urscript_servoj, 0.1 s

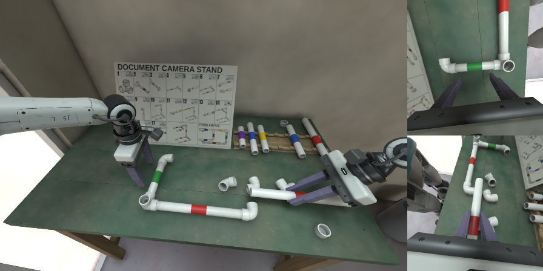R joints 94 100 -114 120 -68 55 -67, 323 -318 71, 14 55 -82, 96 -27 -1, 26. L joints 99 25 -117 87 -80 68 -45, 501 131 56, 0 0 -100, -97 22 0, 86. Torso joints 385. Base. Head -10 44. Camera 151 -14 538, 71 -12 -69, -17 -98 0
servoj([1.6351, 1.7458, -1.9971, 2.1020, -1.1871, 0.9600, -1.1779]) # right
rq_move(203) # right
servoj([1.7245, 0.4373, -2.0356, 1.5155, -1.3991, 1.1861, -0.7847]) # left
rq_move(83) # left
set_torso([0.385])
set_base([0.000, 0.000, 0.0000])
set_head([-0.1743, 0.7667])

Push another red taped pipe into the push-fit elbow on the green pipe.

servoj([1.6359, 1.5955, -1.9614, 2.0964, -1.2154, 0.9104, -1.0208]) # right
rq_move(255) # right
servoj([1.7395, 0.4255, -2.0254, 1.4955, -1.3773, 1.2065, -0.6745]) # left
rq_move(163) # left
set_base([0.000, 0.000, -0.0001])
